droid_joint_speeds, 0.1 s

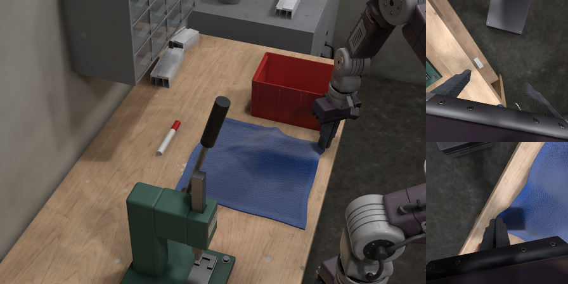R joints 92 54 104 13 18 -12, 68 -586 19, 7 -8 -99, 100 -4 7, 2. L joints -27 40 77 0 63 28, 458 -21 210, 0 0 -100, 0 100 0, 110. Torso joints 772. Camera 860 313 1031, -34 -67 -66, -90 44 2

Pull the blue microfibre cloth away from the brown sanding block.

[-0.08, -0.13, 0.03, -0.08, 0.09, 0.16, 1.00, 0.00, 0.00, 0.00, 0.00, 0.00, 0.00, 0.00, 0.000]
